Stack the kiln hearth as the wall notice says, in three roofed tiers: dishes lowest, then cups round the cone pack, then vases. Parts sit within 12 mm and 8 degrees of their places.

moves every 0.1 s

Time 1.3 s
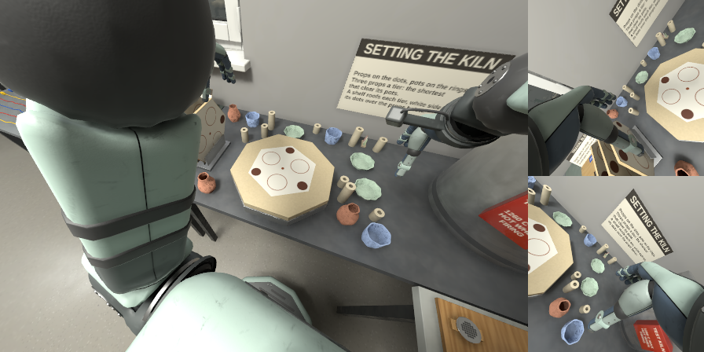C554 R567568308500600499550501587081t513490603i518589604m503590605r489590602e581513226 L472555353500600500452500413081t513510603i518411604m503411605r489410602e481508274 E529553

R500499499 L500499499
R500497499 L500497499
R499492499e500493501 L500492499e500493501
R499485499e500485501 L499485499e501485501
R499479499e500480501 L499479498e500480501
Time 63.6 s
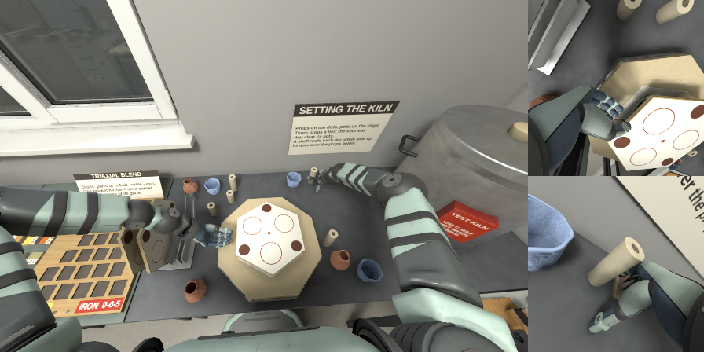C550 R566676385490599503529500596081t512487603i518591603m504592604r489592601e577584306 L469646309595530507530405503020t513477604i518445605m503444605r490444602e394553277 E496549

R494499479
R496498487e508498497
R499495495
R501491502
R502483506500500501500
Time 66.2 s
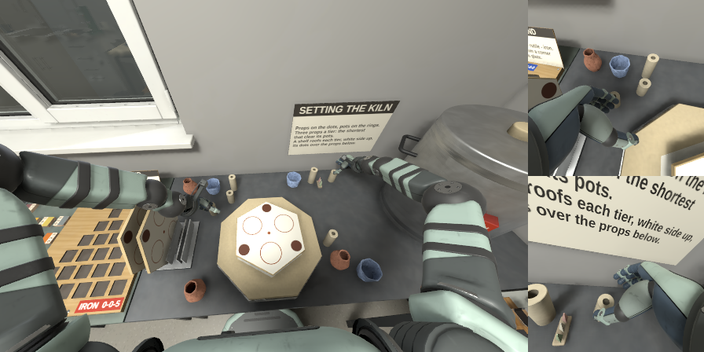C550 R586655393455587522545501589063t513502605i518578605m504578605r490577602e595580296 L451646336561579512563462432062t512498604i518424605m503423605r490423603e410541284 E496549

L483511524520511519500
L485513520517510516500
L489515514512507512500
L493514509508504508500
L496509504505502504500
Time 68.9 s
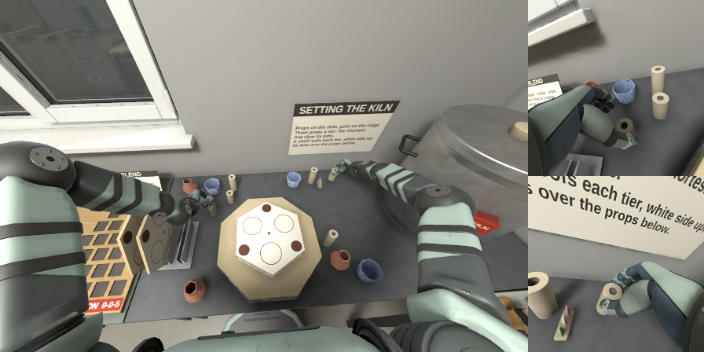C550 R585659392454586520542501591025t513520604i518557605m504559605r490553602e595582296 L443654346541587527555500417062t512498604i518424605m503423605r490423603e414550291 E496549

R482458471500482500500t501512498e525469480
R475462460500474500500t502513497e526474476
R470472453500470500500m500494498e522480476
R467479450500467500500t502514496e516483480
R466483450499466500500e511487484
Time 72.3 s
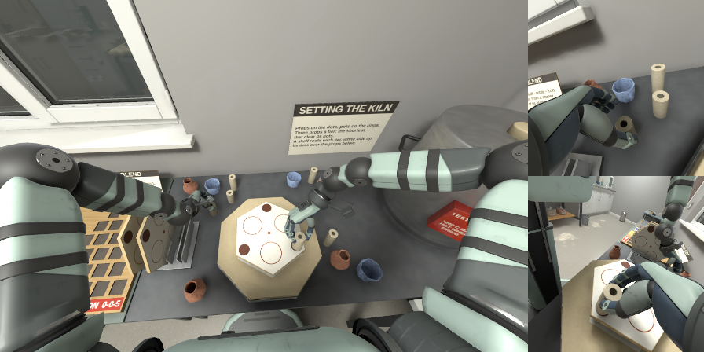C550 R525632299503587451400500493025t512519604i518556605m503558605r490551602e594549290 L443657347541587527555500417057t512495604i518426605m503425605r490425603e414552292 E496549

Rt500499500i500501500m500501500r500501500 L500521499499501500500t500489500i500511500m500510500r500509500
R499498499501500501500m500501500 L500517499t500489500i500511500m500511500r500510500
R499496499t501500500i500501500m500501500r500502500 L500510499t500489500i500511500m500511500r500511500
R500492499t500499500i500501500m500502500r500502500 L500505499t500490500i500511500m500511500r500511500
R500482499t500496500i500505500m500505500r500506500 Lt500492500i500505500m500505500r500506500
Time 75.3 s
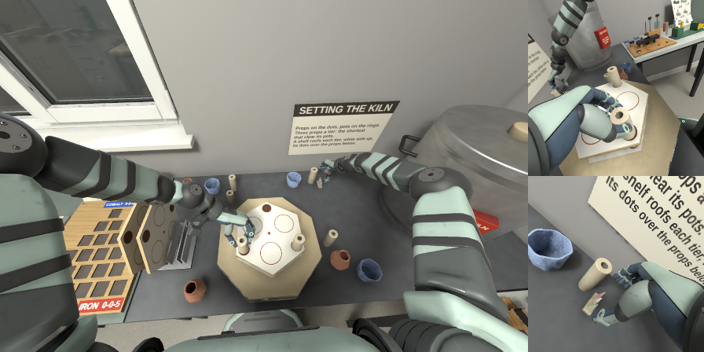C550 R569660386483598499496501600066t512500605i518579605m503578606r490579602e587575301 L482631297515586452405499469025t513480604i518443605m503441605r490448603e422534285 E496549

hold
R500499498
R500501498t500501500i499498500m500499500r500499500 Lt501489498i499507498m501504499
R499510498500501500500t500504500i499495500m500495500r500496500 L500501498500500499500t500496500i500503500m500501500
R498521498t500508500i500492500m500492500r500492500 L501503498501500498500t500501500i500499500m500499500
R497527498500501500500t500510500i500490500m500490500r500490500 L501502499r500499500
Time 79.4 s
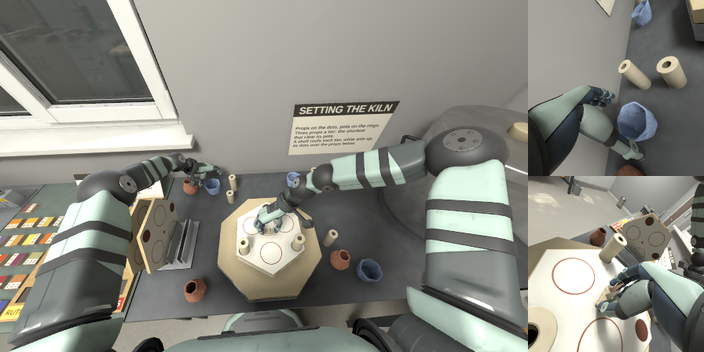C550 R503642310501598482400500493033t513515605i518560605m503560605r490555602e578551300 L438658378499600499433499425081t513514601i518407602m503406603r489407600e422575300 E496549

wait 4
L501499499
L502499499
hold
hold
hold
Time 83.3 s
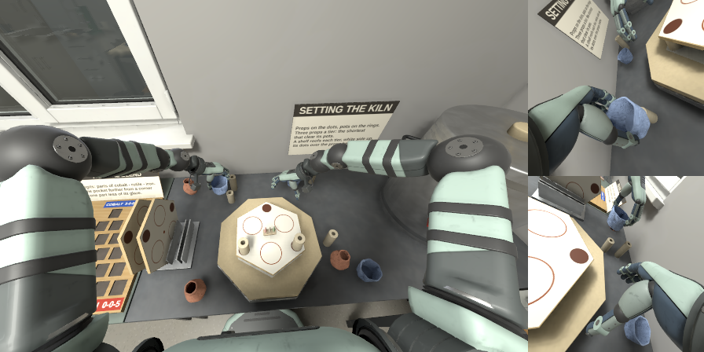C550 R521643351496598483419507559081t513486601i518592602m503593603r489593600e582555300 L456638356499600500421499439059t513498605i518427606m503428605r490432602e424543292 E496549

R523523551507525496500 L538479454500511500500
R523522551507526496500 L538479454500512500500
R522522550506526496500e480528514 L538480453499512500500
R519519544506522496500e479529513 L538485453499511500500
R516516538505519496500 L538490455500511499500
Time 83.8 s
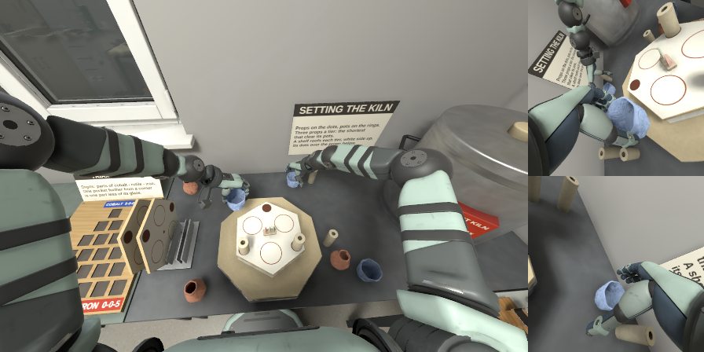C550 R534656378499600495454504589081t513486601i518592602m503593603r489593600e574568306 L477628332499600500410499456059t513498605i517427606m503428606r490432602e432527282 E496549

R512512528504514498500 L532498461500510500500
R507507518503509499500 L524505469499508500500
R503503508502505499500 L515512480
L508515490500502499500
L502514496
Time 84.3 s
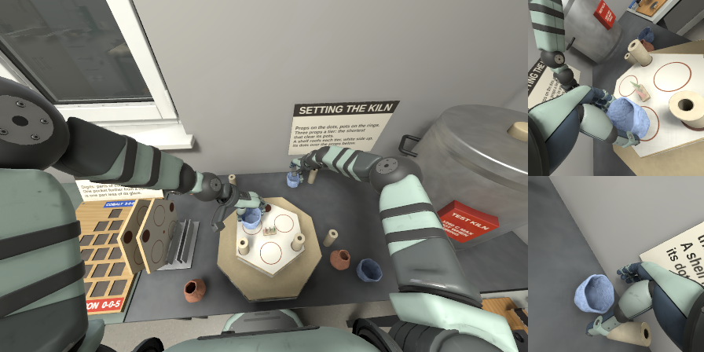C550 R538660388501600499469501595081t513486601i518592602m503593603r489593600e568574309 L488632318499600500406499467059t513498605i517427606m503428606r490432602e439526282 E496549

R499499499 L500510498500501500500
L499505499
hold
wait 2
L500499499
R498503498t500504502i500497502m500497502r500497502 L500501499t500494501i500504500m500502500
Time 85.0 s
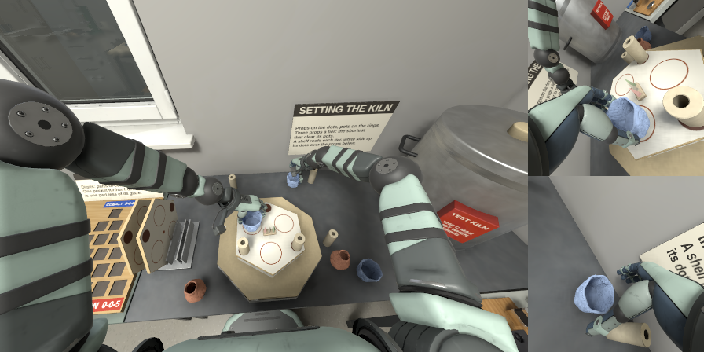C550 R538660388501600499469501595081t513486601i518592602m503593603r489593600e568574309 L488635318499600500405499468059t513498605i517427606m503428606r490432602e439528284 E496549

R496510497t500507503i500494503m500494502r500494502 L501503499t501500500i500501500m500501500
R495514497500499501500t500510503i500490503m500491502r500491502 L501503499t500501500i500499500m500499500r500499500
R497514499t500512502i500489502m500489501r500489501 Li500499500
R499511499i500490500m500489500r500489500 L500498499i500499500m500499500r500498500
R499506498t499506500i500491500m500489500r500489500 L499495499t500501500i500499500m500498500r500498500
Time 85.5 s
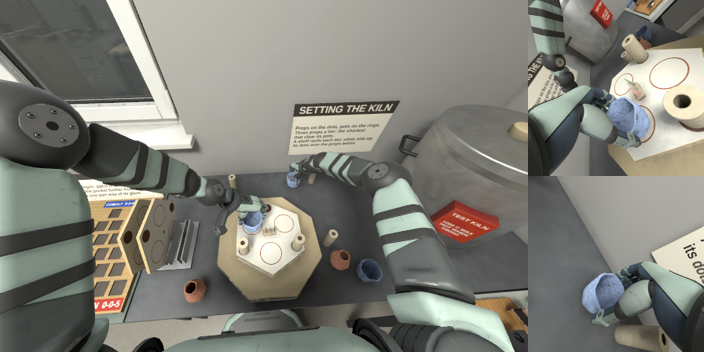C550 R536666387500600499468501595068t513499605i518579606m503580606r490580602e566579309 L489636318499600500405499468063t513501605i517425606m503426606r490431602e440528285 E496549

R499502498t499506500i500492500m500494500r500491500 L499487499t500504500i500494500m500494500r500494500
Rt500503500i500496500m500495500r500496500 L498476500t500511497i500488499m500488499r500488500
Rt500501500i500500499m500499500r500496500 L495472505t500512496i500489499m500487500r500484500
Rt501507501i500497500m500499500 L490479513t500507497i500493499r500489500
R499492497501499500500t501514500i500493500m500497499 L484494525t499502499m500496500r500493500
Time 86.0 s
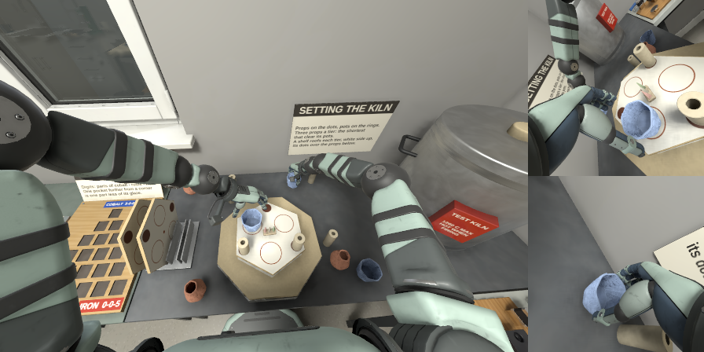C550 R536667387500600499468501595061t513501605i518575605m503574605r490571602e566579309 L487625321499600500405499468081t513512602i517412605m503412606r489414602e437523279 E496549

R499480496500498500500t501515500 L477512537t500499501r500496500
R496470487500493500500t500515499i500490500m500494499r500499500 L472526543
R491466471500484500500i500489500r500498500 L470533543t500498501
R488463456500477500500m500493500 L470536543
R487463448500473500500e530466482 L472536542
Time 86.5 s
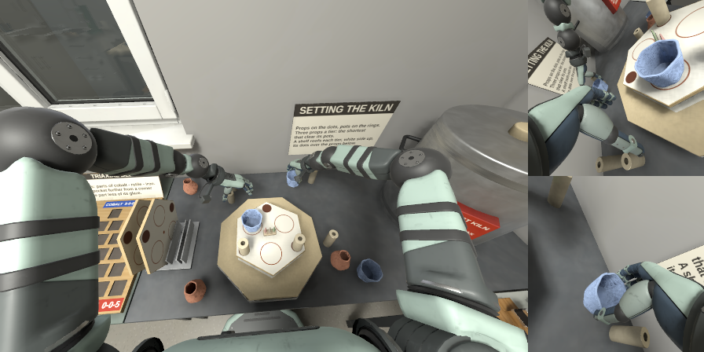C550 R533653376500600499449501586058t512504604i518575605m503574605r490569602e576564304 L473639343499600499405499468081t513511603i517411604m503411605r489410602e431540292 E496549

R486464445500471500500e528470480 L474534540
R485465444499470500500e522472480 L477530536
R484465444499470500500e517474481 L481525528
R484466444499470500500 L486518519
R484469443500469500500 L492509511
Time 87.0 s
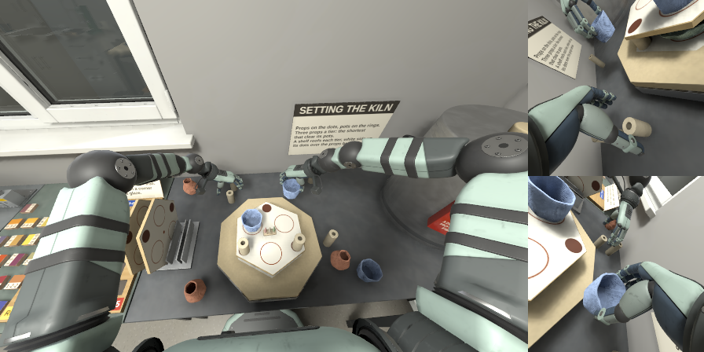C550 R525634347500600499412500547058t512503604i518574605m503573606r490568602e589548293 L462654360499600499405499468081t513510603i517411604m503411605r489410602e428563300 E496549

R484475440500467500500 L497503504
R485485444499469500500
R487496451499473499500
R490507465499481500500
R494514480499489500500
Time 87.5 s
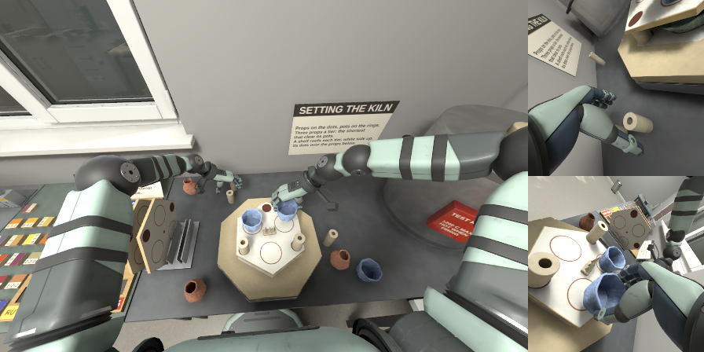C550 R517629322500600500400500499058t512503604i518574605m503573606r490568602e589541289 L461655362499600500405499468081t513510603i517411604m503411605r489410602e428566301 E496549

R497516490500495500500
R499513495500498500500
R500508497t502515500i499491500m500495499
hold
L500499498
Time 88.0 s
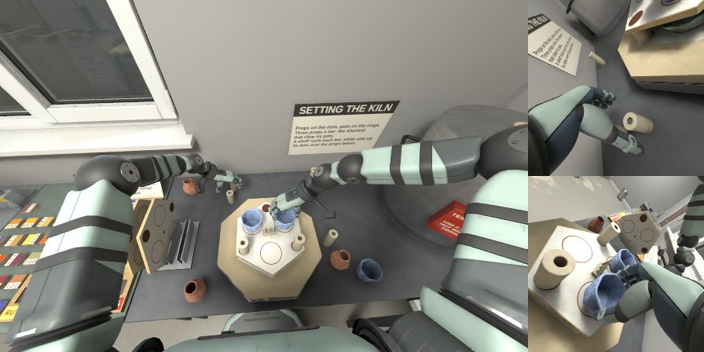C550 R517635319500600499400500494058t513503604i518574605m503573605r490568602e588544291 L461655362499600500405499468081t513510603i517411604m503411605r489410602e428565301 E496549

hold
hold
R500502499t500507500i500495500m500497500 L500498499t500498501i500503501m500503500r500503500
R499503499t499500500i500499500m500499500 Lt500494501i500507501m500506500r500507500
Rt500499500i500501500m500501500r500501500 L500498499t500491501i500510501m500509500r500509500
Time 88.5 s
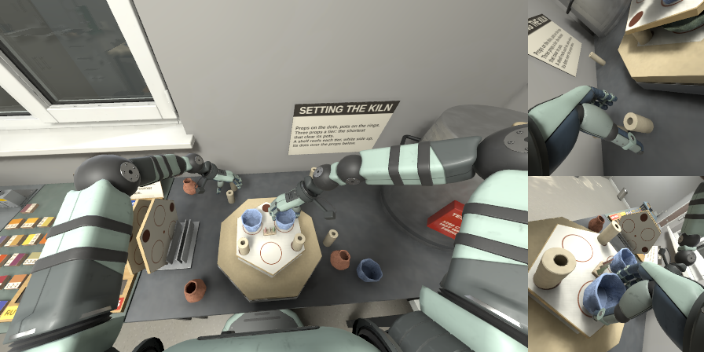C550 R516635319500600499400500494060t513502604i517575605m503574605r490568602e588544292 L461655362499600500405499468078t513507604i517417606m503415605r489415602e428565301 E496549

R500499499 L500499499t500489501i500510500m500511500r500510500
R500496498t501500500i500501500m500502500r500502500 L500508499i500510500m500511500r500510500
R500492498t500499500i500501500r500502500 L500518499t500495499i500510500m500511500r500511500
R501481498t500495500i500505500m500505500r500506500e504495493 L500521499t500496499i500510500m500511500r500511500
R504471498500499500500t499491500i500510500m500509500r500512500e508490488 L500516499t499493499i500510500m500511500r500511500
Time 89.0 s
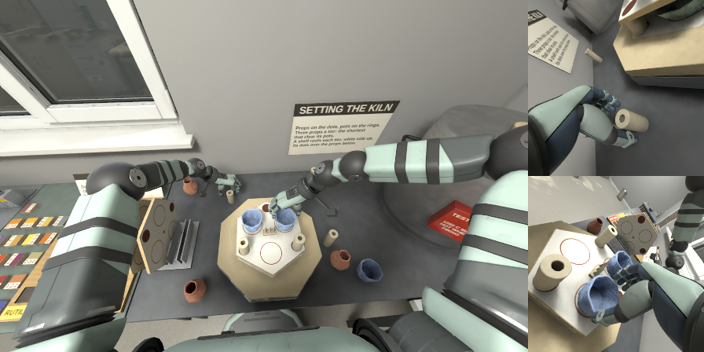C550 R517630318500600499400500494068t513498604i518579605m503578605r490573603e589542289 L461662362499600499405499468050t513495605i517433606m503432606r490432602e428570301 E496549

R514471493499497500500t499490499i500510500m500511500r500514500 L500509498t500490500i500510500m500511500r500511500
R526478486497494499500t500491498i500509498m500511499r500513499 L500504498t500490500i500511500m500511500r500511500
R541487480496491498500t500493497i500506497m500510498r500513498 Lt500490500i500506500m500506500r500505500
R553493476495489498500t500496498r500509498 Lt500490500i500505500m500504500r500505500
R557500474494488498500 Lt500500499i500503499
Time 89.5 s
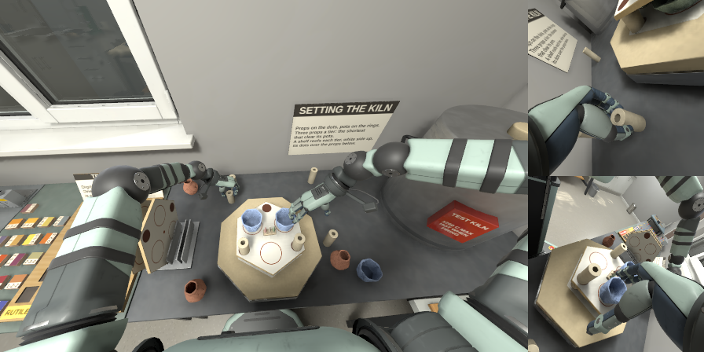C550 R536622310503600493402501479081t513487602i517589604m503593604r489593601e599538277 L461664362499600500405499468027t513483605i517443606m503443606r489444602e428573302 E496549

R558507474494488497500 L500497499t500497499i500506498m500503499r500507500
R554519475494488497500e511504488 L501487498t501492498i500508498m500504498
R551529476494489498500e506506498 L503475496t501487497i500507498
R550535477495490498500e500505505 L511462491t501486497i500508498m500505499
R550536477495489497500e496505511 L521453485t501486497i500510498r500503500
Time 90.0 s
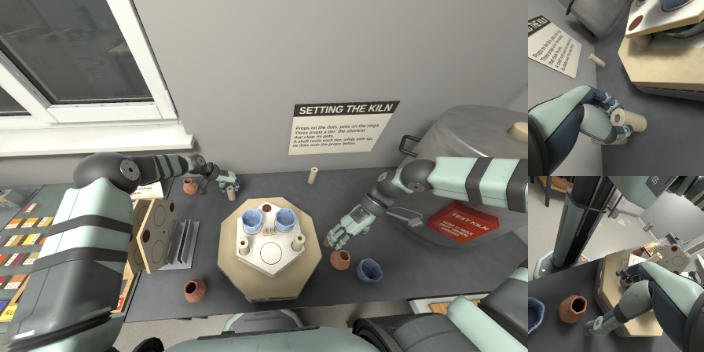C550 R565635296508598484408500460081t513486601i517589604m503593604r489594601e606540270 L465652360499600500405499468025t513482604i518445605m503445605r490450602e429563301 E496549

R549536477495489497500 L529452478t501486497
R547536478495490498500 L534456474
R540536481496491498500 L539460471i499510497
R530534486498493498500 L541465470
R519528490499496499500 L542470470
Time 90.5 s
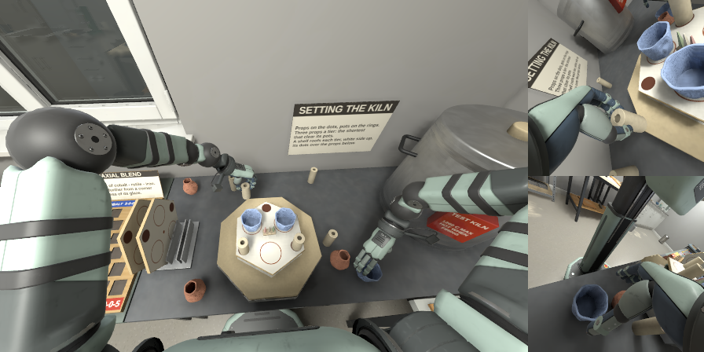C550 R586654287513597478416499446081t513486601i517589604m503593604r489594601e603546279 L485630346499600500405499468024t512483604i518446606m503446606r490452602e437539292 E496549

R511520494499497499500 L543474469e519476485
R504510497 L537486472
L529497477
R498499499 L517508486
L509513493
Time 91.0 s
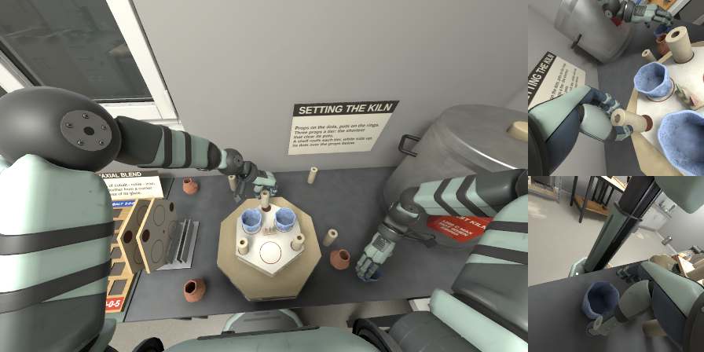C550 R588658286514596478417499444081t513486601i517589604m503593604r489594601e602550283 L500628335499600500405499468024t512483604i517446606m503446606r490452602e446531288 E496549

L503513497
L501510498
L499505498500500500500
hold
hold
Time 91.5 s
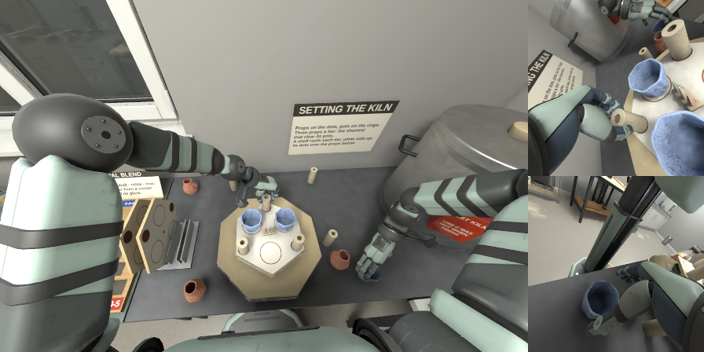C550 R588658286514596478417499444081t513486601i517590604m503593604r489594601e602550282 L501631334499600500405499468024t512483604i517446606m503446606r490452602e447533289 E496549

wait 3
R499499499
L498499499
hold
L498499499
hold
R499499499
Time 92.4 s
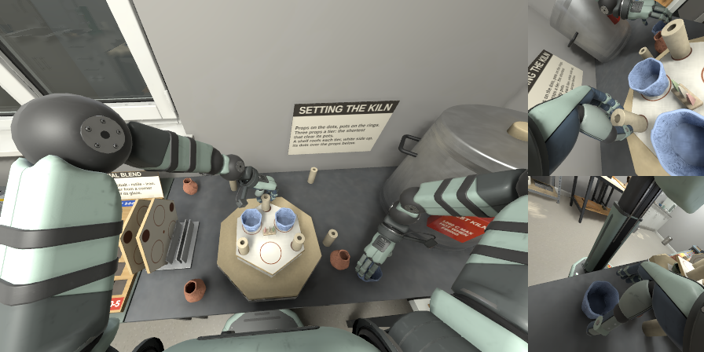C550 R588658286514596478417499444081t513486601i517590604m503593604r489594601e602550282 L501631335499600500405499468024t512483604i517446606m503446606r490452602e447533289 E496549

L500499500
L501500502
L502500502501500500500
R499499499 L501500501
hold
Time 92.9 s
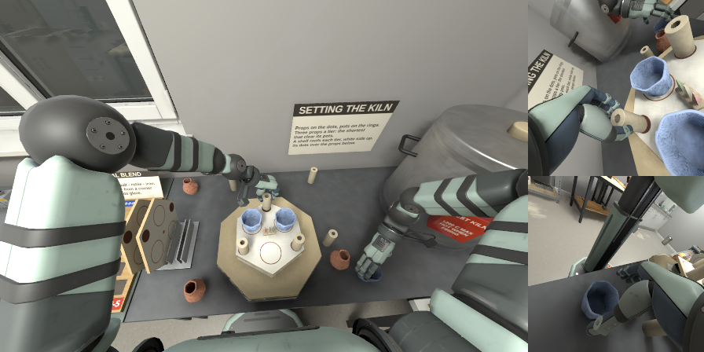C550 R587658286514596478417499444081t513486601i517591604m503593604r489594601e602550282 L501632336499600501405499468024t512483604i517446606m503446606r490452602e447534290 E496549

L499500499
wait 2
Ri500502499
Lt502486497i500511496m501505498
hold
R499504499t500503502i500496502m500496502r500496502 L500500499t501493499i500505499m500502499
R499512499t500507503i500493502m500492502r500492502 L500502498t499500500i499500500m499500500
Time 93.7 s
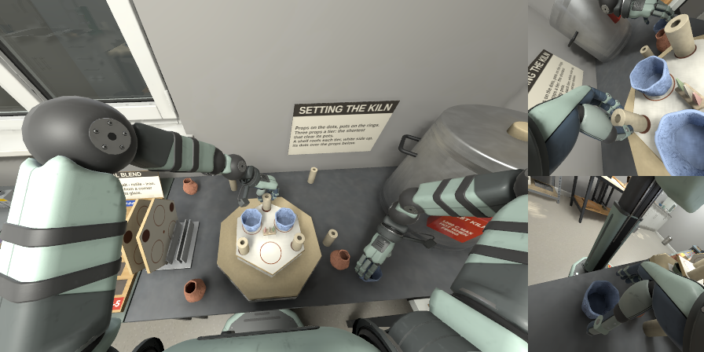C550 R587659286514596477417499444081t512487602i517588605m503591605r490592601e602551283 L502632336499600501405499468025t513483604i518446606m503446605r490452602e448534290 E496549

R500517499t500510503i500490501m500489501r500489501 Li499499500m499499500r500499500
R500517499t500511502i500489500m500489500r500489500 Lt500501500m500499500
R499512499500501500500t500509501i500490500m500489500r500489500 L499497499i500499500m500499500r500498500
R499506500t500507500i500496500m500489500r500489500 L499495499t500501500i500499500m500498500r500498500
R500502499t500508500i500501500m500495500r500495500 L498487499t500504500i500495500m500495500r500494500
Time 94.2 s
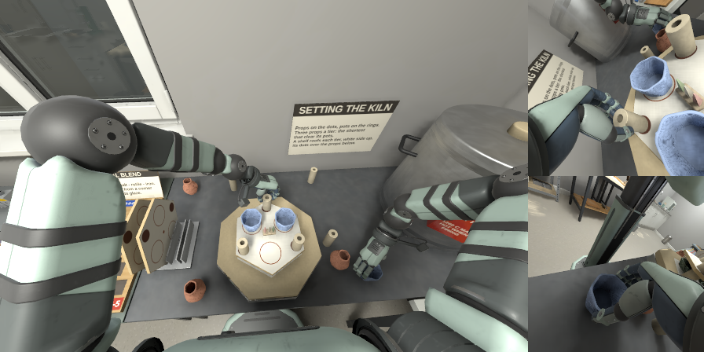C550 R588666286514596477416499445062t513501605i517575606m503574605r490574602e602556286 L502631336499600501405499468029t512485604i517443606m503443606r490450602e448534290 E496549

Rt500498500m500495500r500496500 L497474498500499501500t500507500i500489500m500490500r500491500
Rt500503500i500497500m500499500r500497500 L493470497497495502500t500509500i500487500m501488500r500487500
Rt500509501i500493500m500497500 L486476496494488504500t500509500i500488500m501488500r500484500
R498492499t500516500i500490500m500497500r500498500 L478485495491481506500t500506500i500493499
R497479499i500492500 L470491493488475508500t500502500r500490500
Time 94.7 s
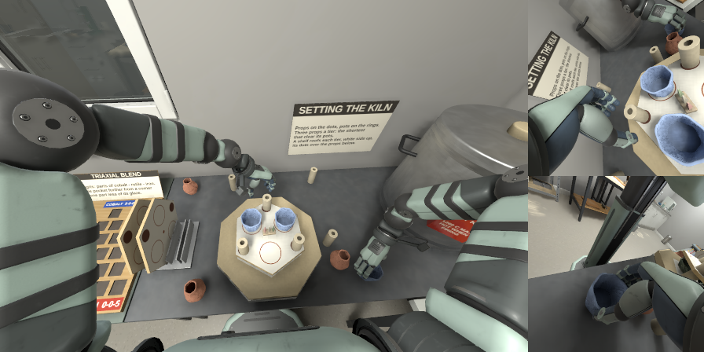C550 R587664286514596477416499445058t513503605i518574605m503574605r490570602e602556285 L494620334493599489415488449055t512496605i517428606m503428606r489431603e446525282 E496549

R493462500i500491500m501495499r500498500e500474486 L465494492487470509500t500499500
R486447500500499500500t501513500i500490500m501494499e498464480 L463495491488468509500t500498500
R475443500500497500500e493462481 L463495491490467509500
R462447502500496499500 L463495491492467510500
R452454504500496499500 L463495491494467510500
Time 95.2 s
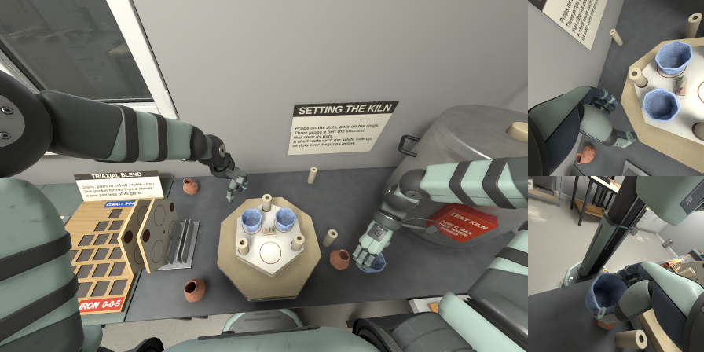C550 R575638288516596479419500442058t513503605i518574605m504573605r490569602e600538276 L475617329490593465462464415054t512494604i517427605m504428606r489427603e445519275 E496549

R445461504500496500500 L464495492495467509500
R442465504499495501500 L464495491497466509500
R442466504499495501500 L464495490499466510500
R441466504500495500500 L463495490500466510500
R440466504500495500500e480495512 L463495490502467510500
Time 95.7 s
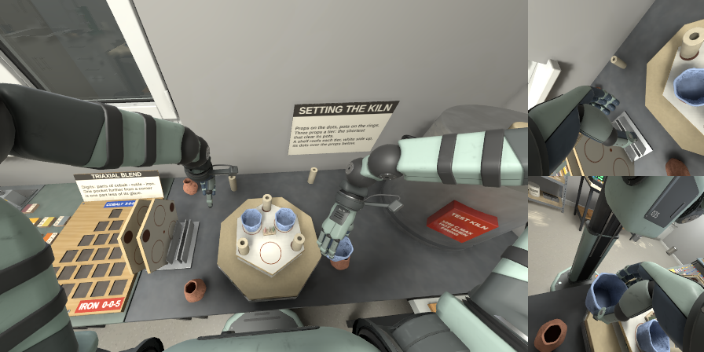C550 R545619291518596480425500434058t513503605i518574605m504573605r490569602e591530277 L456615325499591459526461412054t512494604i517427605m504428606r489427603e448514269 E496549

R438471504500495501500e476499518 L463495490504467510500
R436481505500495501500e469502525 L464495489505467510500
R437496506500495501500e460507532 L464494489507467511500
R439514505500495501500e454515536 L464494489509468511500
R449529504500496501500 L464495488511469512500
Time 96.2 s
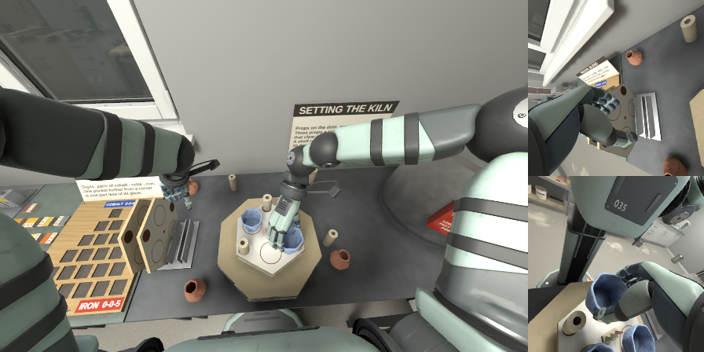C550 R512617294520596482432500427058t513503605i518574605m504573605r490569602e573532291 L437612320502596473579481441054t512494604i517427605m504428606r489427603e452513265 E496549

R464538503500497501500 L465495488512469512500
R479537502 L467494488513470512500
R491530500 L468495488514471513500
R497522500501500500500 L469498489515473513500
R500515500t502514500i499491500 L472503490515476512500
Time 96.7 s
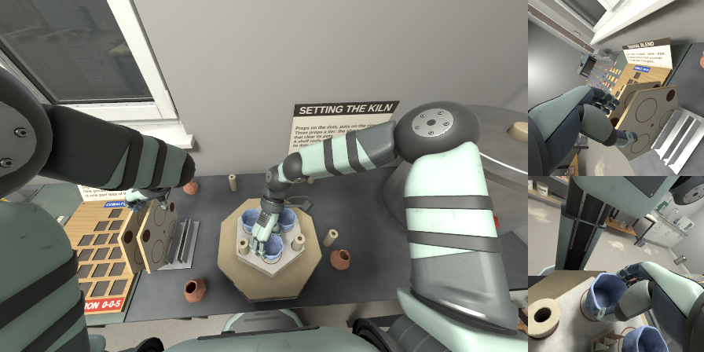C550 R504633295520596482434500425058t513503605i518574605m504573605r490569602e559541301 L419610315488599497599512489054t512494604i517427605m504428606r489427603e456514266 E496549

R500509499 L477506491512481510500
R500504499 L484508493509487507500e499511516
L491506496506493505500e495508513
hold
hold
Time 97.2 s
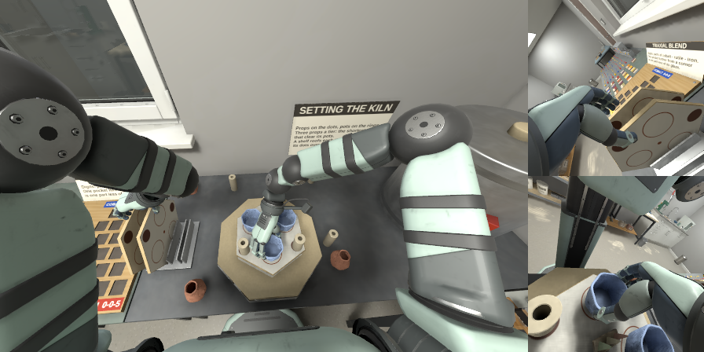C550 R504634295520596482434500425058t514503605i518574605m504573605r490569602e559542301 L412613313478597506597522507054t512494604i517427605m504428606r489427603e457518272 E496549

hold
L500500499
L500500499
hold
hold
R501499499t500514500
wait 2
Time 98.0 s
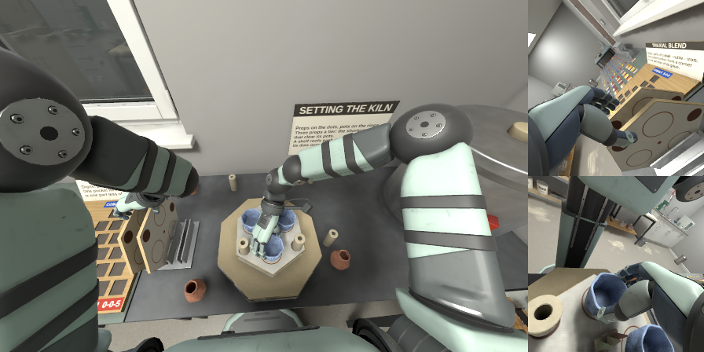C550 R505634295520596482434500425058t514503605i518574605m504573605r490569602e559542301 L412613313478597506597521507054t512494604i517427605m504428606r489427603e456518272 E496549

hold
R499501499t500507500i500495500m500498500 L500499499t500496500i500504500m500504500r500503500
R499503499t501500500i500499500m500499500 L500500499t500493500i500508500m500507500r500506500
R499501499t500499500i500501500m500501500r500501500 L501510499500499500500t500490500i500511500m500510500r500509500
L501521500t500489500i500511500m500511500r500511500
R500496500t500500501i500501500m500502500r500502500 L501524500t500489500i500511500m500511500r500511499
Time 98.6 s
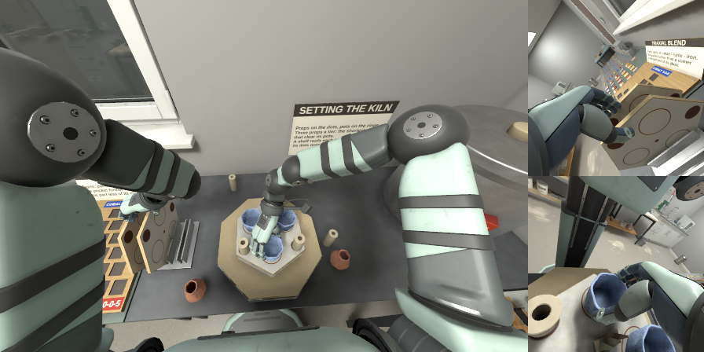C550 R504635295520596482434500425061t514501605i518575605m503574605r490569602e558543302 L413617313478597506597521508035t512485605i517438605m504438606r489436603e457521276 E496549

R500494499t500499500i500502500r500502500 L500521499t500490500i500511500m500511500r500512499
R500488498t500495500i500506500m500505500r500506500 L500514499t500490500i500511500m500511499r500511500
R500482498t499490498i500511499m500510500r500512500 L500508498t500490500i500505500m500506499r500505500
R501481499t499488497i500511499m500513500r500516500 Lt500496500i500504500m500504500r500505500
R501483499t499493498r500511500 Lt500496500m500502500
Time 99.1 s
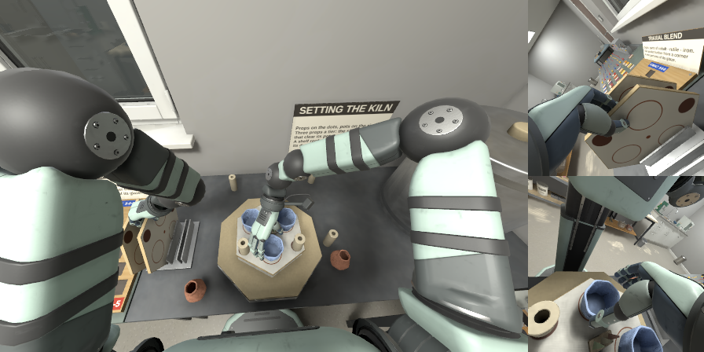C550 R504628295520596482434500425081t513492604i518587605m503584605r490582603e560539299 L413624313478597506597522508009t512471605i517450605m504450605r489449602e457525281 E496549

R500487499t500498500r500508500 Lt501492497i500506498m500503499r500505500
R500491499 Lt502481492i500511495m500505497r500506500
R500495499 Lt503476488i499513494m500507496r501504498
Lt503479490i499511495m500506497r501505498
Lt503477490i499513495r501506497
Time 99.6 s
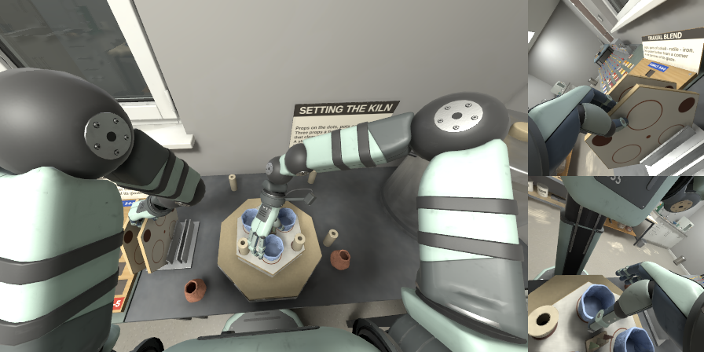C550 R504624295520596482434500425081t513490603i518589604m503589605r489590602e561537298 L413624313478597505597521508004t513469604i517453605m503452604r490452602e457525281 E496549

Lt503476488i500514494m501507497r501505498
hold
Lt503478490i499512495m500506498
L501499499t502480491i497511495m500505498r500504498
Lt502481492i497510496m500504498
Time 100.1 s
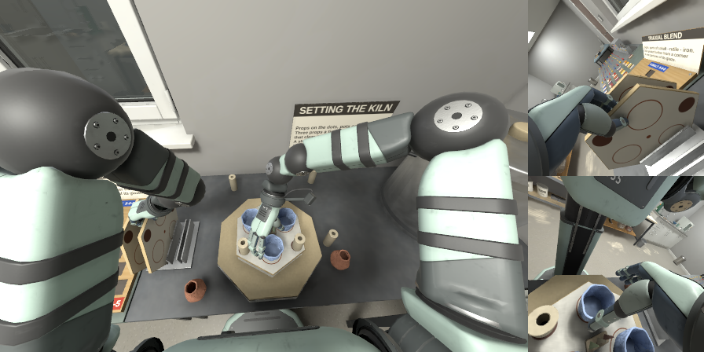C550 R504624295520596482434500425081t513490603i518589604m503589605r489590602e562537298 L413624313478597506597521508004t513469604i518453605m503453605r490452602e457525281 E496549

Lt501484493i498509496
Lt501486495i500508497r500503499
Lm500503499
hold
R501494499499501500500t500504501i500497501m500497500r500497500 L501499499t503476489i499513494m500506497r501505498
R501483500499503499500t500508501i500493501m500493500r500493500 Lt504473486i499515493m500507496
R503479502497507498500t500511501i500490501m500490500r500491500 L501495499t504471485i498517492m501509496
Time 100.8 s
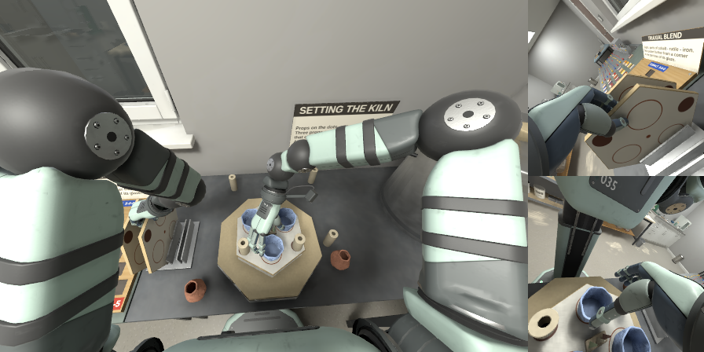C550 R505620295521596480431500427077t513494604i518584606m503584605r490585603e563536297 L413624313478597505597521508004t513469604i521454605m503453604r490452602e457525281 E496549

R506484503495513496500t500510500i500490500m500489500r500490500e518505500 L500488499
R509491505491520494500i500490500m500489500r500489500 L500478499
R512495507488525492500t500503499i500490500m500489500r500489500 L501467499m500507497r500505498
R514497507487528491500t499503498i500489500m500489500r500489500 L502462499500500500500
R514498507486529491500t499506500i500496500m500495500r500496500 L502464500500500499500
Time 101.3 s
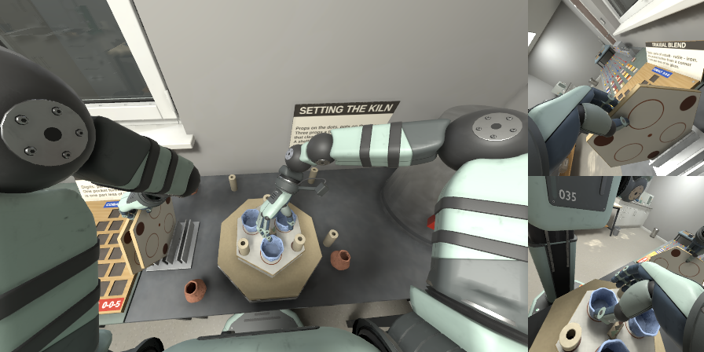C550 R510616298519587454407500462050t513505605i518567606m503567605r490568603e575542296 L413611313479598505597521508003t514470604i522455605m504454605r489453602e457518272 E496549

R514498507484529490500t500510500i500496500m500495500r500495500 L506468505500500494500
R514498508483528490500t500503500i500497500m500499500 L511469512501500487500
R513498508483527490500t501512499i499490499m500495499 L517470517502500481500i494516492r501506497
R513498508482526490500t500500499i500498500m500498500 L522470518502500476500
R513498507481526490500t500502500m500499500 L524472516502501474500
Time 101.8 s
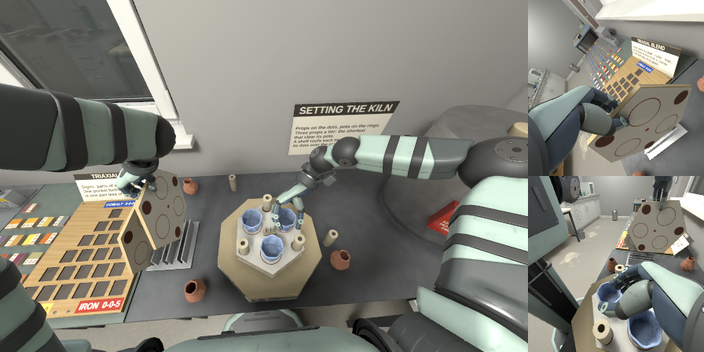C550 R517615302501564423402514510035t513515604i518561605m503563605r490565603e590551294 L423597321510599507599489508003t514470604i520455605m504454605r489454601e448510260 E496549

R514499506481526490500t500499500 L524476513502501473500
R514499506480525491500 L525481510502501473500t503470484r501503499
R514498506480525491500t500501500 L525485508503501474500
R514499506479524491500 L525489505503501474500
R514500505478524491500 L525492502502500473500
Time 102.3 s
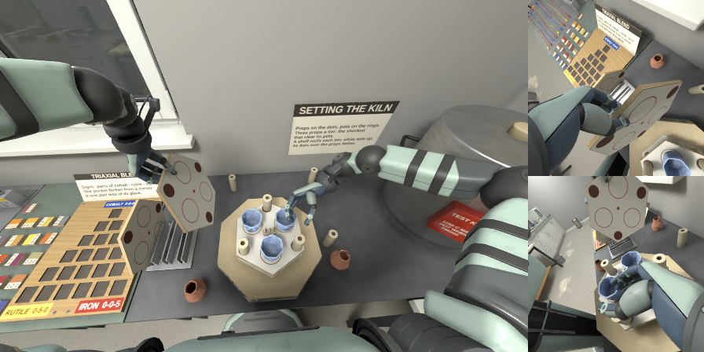C550 R523613305470533411420542543036t513515604i518563606m503564605r490565603e602560287 L438589326556582510582444505004t514471604i520455605m504454605r490455601e429510255 E496549

R514500504478524491500 L526495500502500472500
R513501504478523492500e518518484 L527499497502501473500
R513502504477523492500 L528504493503501473500
R514503504476523492500 L530508491503500472500
R514502503476523493500 L531512487502500472500
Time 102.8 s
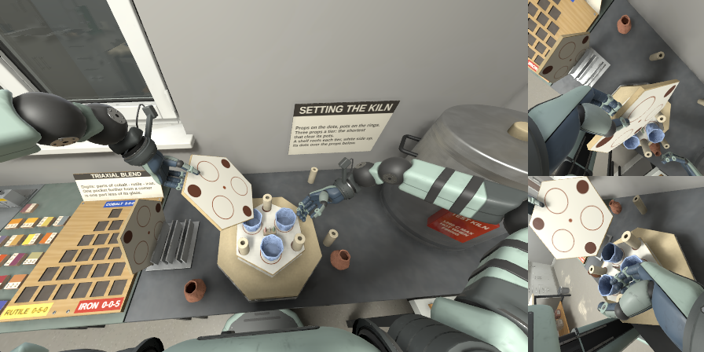C550 R529613309435504424449572547036t513515604i518563606m503564605r490565603e612568278 L455590324588546513546411502004t514471604i520454605m504454605r490455601e403521253 E496549

R513502502476523494500 L533517484502501472500
R513503502476522494500 L534522481503501473500
R513506502475522494500 L535527479503500473500
R513509503475522494500 L533529479502500476500
R513511502475522495500 L529528481501500480500
